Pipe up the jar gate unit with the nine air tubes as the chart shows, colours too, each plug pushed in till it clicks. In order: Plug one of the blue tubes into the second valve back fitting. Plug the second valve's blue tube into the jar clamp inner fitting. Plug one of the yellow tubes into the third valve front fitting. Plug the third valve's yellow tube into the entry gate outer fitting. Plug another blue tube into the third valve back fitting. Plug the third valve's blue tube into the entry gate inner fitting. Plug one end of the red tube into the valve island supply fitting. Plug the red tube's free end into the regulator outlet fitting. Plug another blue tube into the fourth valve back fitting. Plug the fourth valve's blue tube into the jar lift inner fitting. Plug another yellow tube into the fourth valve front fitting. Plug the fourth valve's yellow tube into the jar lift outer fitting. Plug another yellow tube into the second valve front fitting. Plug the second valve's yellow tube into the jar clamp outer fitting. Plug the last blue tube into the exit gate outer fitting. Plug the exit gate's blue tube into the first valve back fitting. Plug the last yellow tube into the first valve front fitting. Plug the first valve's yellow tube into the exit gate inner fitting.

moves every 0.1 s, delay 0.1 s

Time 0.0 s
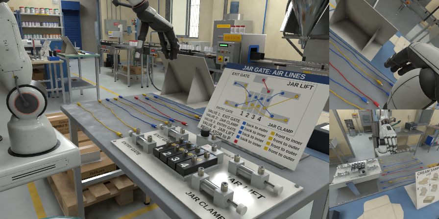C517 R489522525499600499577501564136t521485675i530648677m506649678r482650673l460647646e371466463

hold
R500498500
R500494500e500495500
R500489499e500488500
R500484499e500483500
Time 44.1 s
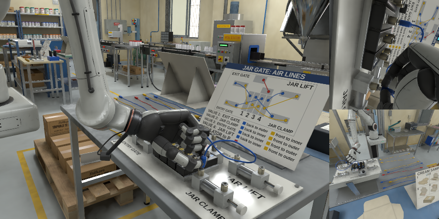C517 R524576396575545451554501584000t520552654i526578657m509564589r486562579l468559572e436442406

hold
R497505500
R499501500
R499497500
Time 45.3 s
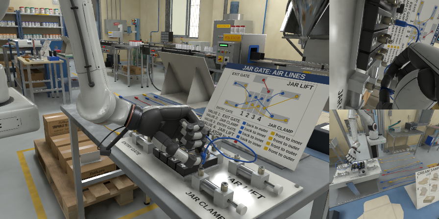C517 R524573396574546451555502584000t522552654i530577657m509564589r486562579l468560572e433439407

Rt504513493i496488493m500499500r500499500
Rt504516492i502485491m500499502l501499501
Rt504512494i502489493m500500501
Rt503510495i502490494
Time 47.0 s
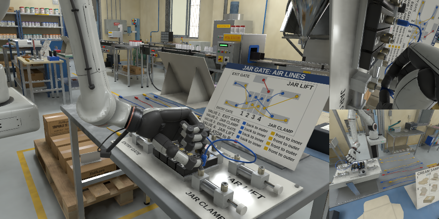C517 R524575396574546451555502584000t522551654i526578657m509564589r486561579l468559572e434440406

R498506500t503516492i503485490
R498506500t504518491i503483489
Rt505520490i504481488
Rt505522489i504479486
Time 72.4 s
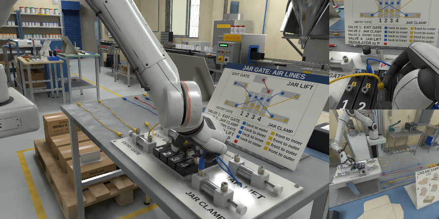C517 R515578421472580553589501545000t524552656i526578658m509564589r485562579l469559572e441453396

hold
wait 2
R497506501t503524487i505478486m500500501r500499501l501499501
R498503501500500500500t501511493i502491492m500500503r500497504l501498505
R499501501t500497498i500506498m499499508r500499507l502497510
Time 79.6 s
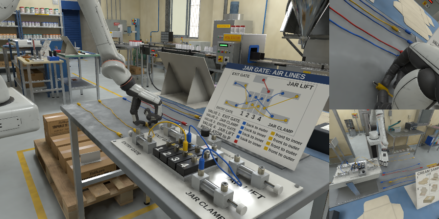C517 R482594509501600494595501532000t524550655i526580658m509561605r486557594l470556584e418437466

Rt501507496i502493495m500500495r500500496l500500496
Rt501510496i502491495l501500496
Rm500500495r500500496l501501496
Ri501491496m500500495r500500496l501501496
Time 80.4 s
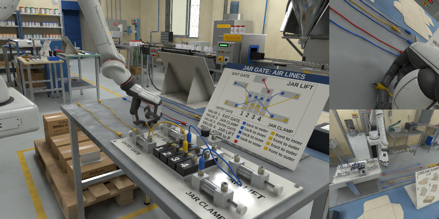C517 R482594509501600494595501532000t524551654i526578657m509562596r486558585l470557577e418437466

R499496498m500500496r500501496l500501497
R498492495
R496491492m500501497r499502498l500501498
R495495490
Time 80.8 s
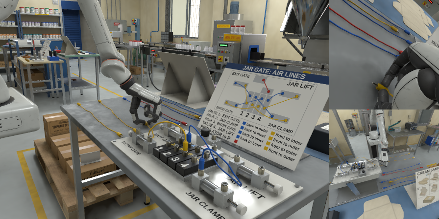C517 R482593508501600494595501532000t524551654i526578657m509562591r486558581l469559573e417436465

R495500490m500502499r499502499
R496502492
R497504494
R499505497
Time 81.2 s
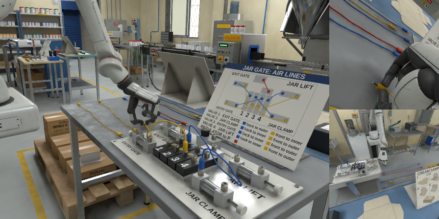C517 R480592505501600494595501532000t524551654i526578657m509564589r485560580l469559572e416434463

R500504499
hold
R499500499
hold
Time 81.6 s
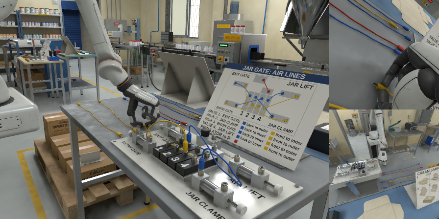C517 R480594504501600494595501532000t524551654i526578657m509564589r485561580l469559572e417435464

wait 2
Rt501507497i501493496
R500498499t500502499i500497499
R500497499t500499500i500501500
R499497499t500499500
R499496499t500498500i500502500
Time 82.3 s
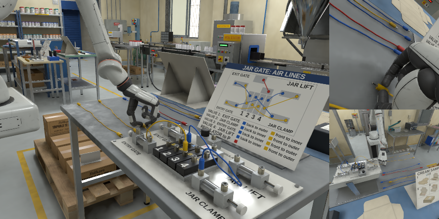C517 R480593504501600494595501532001t524550655i526579657m509564589r485561580l469559572e417435463

R500493499t500497500i500503500
R500487499500500501500t500494500i499508500m500499505r500498503l500499502
R501483497500501504500t500494500i499509500m500498510r500497509l501497507
R502486496501501508500t500497500m500497511r500500507l501498505
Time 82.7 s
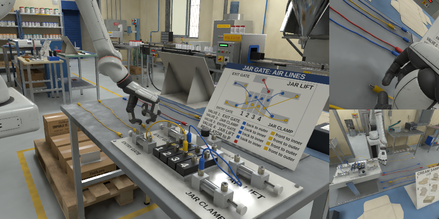C517 R480589504500600494595502532008t524545654i525585657m509563592r486559582l469559574e415433462

R502491496503501511500m500500508r500499504l502497505
R502494496506500512500m500500506r500500503l501498504
R502494495508500511500l501498504
R502495494509500510500r500500503
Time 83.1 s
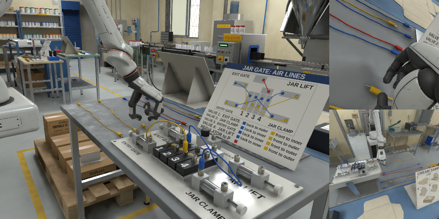C517 R480586503484599501594515532011t524543654i525590657m509562604r486558589l470555581e415430456

R502496495510501508500r500500503l500500502
R502498494511501506500m500501501r500500503l500501502
R502498494513500503500r500499502
R503498493515501502500
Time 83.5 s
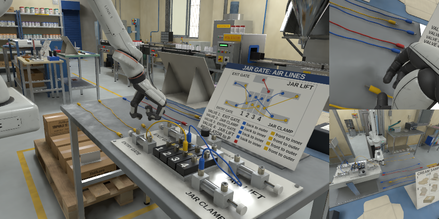C517 R480585502473595514592521533011t524543654i525590657m509562605r486558593l470555584e419430451

R504498492516502500500
R503499492514502497500
R502500492512503494500
R503501491510504493500
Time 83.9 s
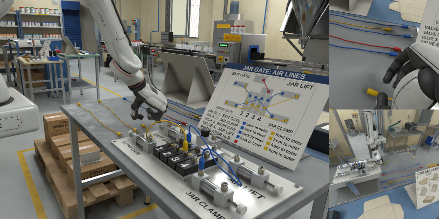C517 R481584500476591535593511535011t524543654i525590657m509562605r486557593l470555584e423432445

R503503489507503494500
R503503489503502496500
R501502493
hold
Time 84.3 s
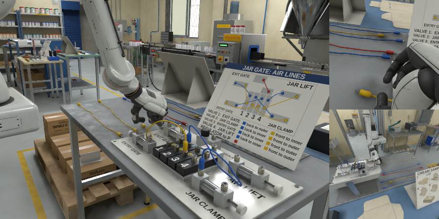C517 R484585496485589543595500532011t524543654i525590657m509562605r486557593l470555584e427434442

R499500500500500500500
hold
R497502504500499500500
R489509518500497500500
R484516527500495500500
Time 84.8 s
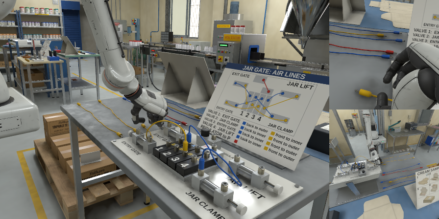C517 R483586497485589543595501533011t524543654i525590657m509562605r486557593l470555584e428434443

R488517521
R494514510r500501501
R497511503
R499507499
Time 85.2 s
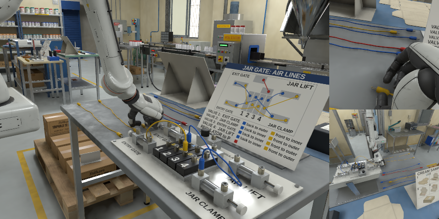C517 R479592506483589542593501537011t524543654i525590657m509562605r486557593l470555584e431439450

R500504499
R500503499
R500503499501500501500
hold
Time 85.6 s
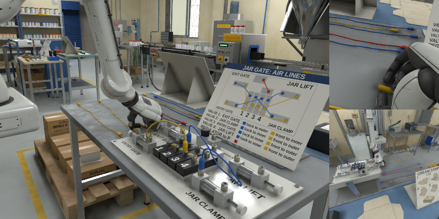C517 R478594506484590541593500537011t524544654i525590657m509562605r486557593l470555584e432441451

Rr500501501
Ri499500500
Rt500503501i500496500
R500502499t500504501i500495500r500500501
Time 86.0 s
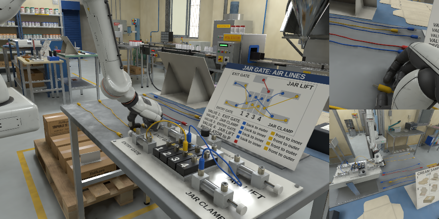C517 R478594506484590541593499537011t524544654i525590657m509562605r486557593l470555584e432441451

Ri501495500
Rt500503500i501495500
Rt499503500i500495500
Ri500495500
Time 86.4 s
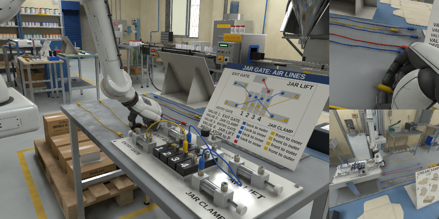C517 R478594506484590541593500537004t525548655i526583657m509562605r486557594l470555584e432441451

R500501499t499503500i500495500
Rt499504500i500499500
Rt500506498i501494497m500500499r500501499
Rt501514493i503485491m500500495r500501496l501501497
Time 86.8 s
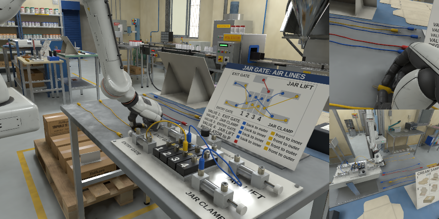C517 R478594506484590541593500537000t525550655i526580657m509562605r486557594l470555584e432441451

Rt503522488i505477486r500500496l501501496
Rt503522488m500500495r500500496
R500500498m500500496r500500496l501501496
R500496498i505479487m500500496r500501496
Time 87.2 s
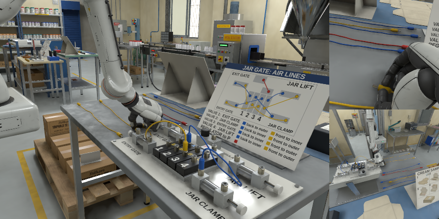C517 R478595506483589542593500537000t525551654i526578656m509562599r486557589l470556580e432441450

R500489497t503522488m500500496r500501496l501501497
R501478496499500500500t502520490i504481489m500500496r500501496l500501497
R502467494496499498500t501516493i503484492m500500496r500501496l500501497
R503457492491497497500t502515493i503485492m500500496r499501496l500501497
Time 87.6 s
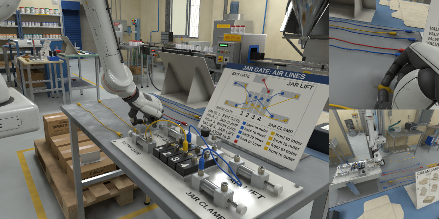C517 R479588505483590541593500537000t525552654i526578656m510562594r486558584l470558576e429437448

R503452492486496496500t502518491i503483490m500500496r499501497l500501497
R503455492484496495500t503520489i504480488m500501497r499502498
R503460492483497494500t503522488i503478486m500502498l500501499
R504464492482498493500t503523487r500502499
